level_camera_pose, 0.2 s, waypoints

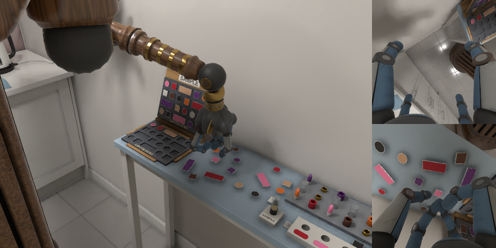R 111 642 898, 12 99 11, -48 -3 87, 25, tips 0 -22 179, 34 0 132, 0 22 179, 17 0 149. L -385 381 1322, 0 100 0, 89 0 -46, 195, tips 0 110 179, 110 0 179, 0 -110 179, -110 0 179. Base. Camera 709, 0 52 86, 100 0 0
R528660474512599511452497587025t500500500i500500500m500500500r500500500 L404595580500600500589500454195t500500500i500500500m500500500r500500500 B500500500

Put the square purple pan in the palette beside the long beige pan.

R533661469513598512439499579025
